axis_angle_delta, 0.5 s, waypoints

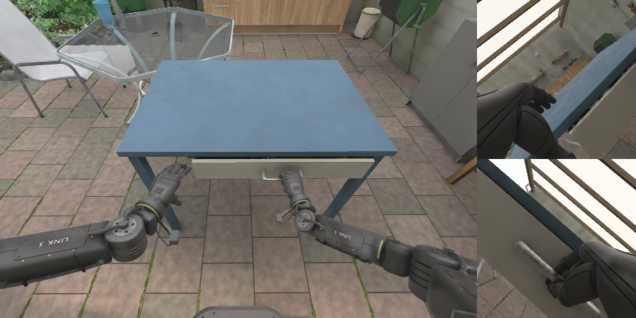R 573 -163 695, 73 13 -67, 66 12 74, 0, tips 13 39 101, 18 43 104, 4 34 101, -9 36 100, -23 41 92. L 445 153 846, 57 -16 -81, -78 22 -59, 81, tips 12 11 103, 17 -89 104, 3 -90 105, -11 -90 102, -23 -88 85. Base. Head 0 50. Camera 130 0 1339, 64 0 -77, 0 -100 0

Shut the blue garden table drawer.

right position: 2.5 -0.2 0.4; rotation: 0.27 -0.96 -0.08 2.8; thumb: 0.5 3.0 -1.9; index: -0.2 -1.6 -0.9; middle: 0.1 -0.2 -0.2; ring: 0.0 0.0 0.0; little: 0.1 -0.1 -0.1
left position: 0.0 0.0 0.0; thumb: 0.0 0.0 0.1; index: 0.0 0.0 0.0; middle: 0.0 0.0 0.0; ring: 0.0 0.0 0.0; little: 0.0 0.0 0.0
head: -0.2 0.0
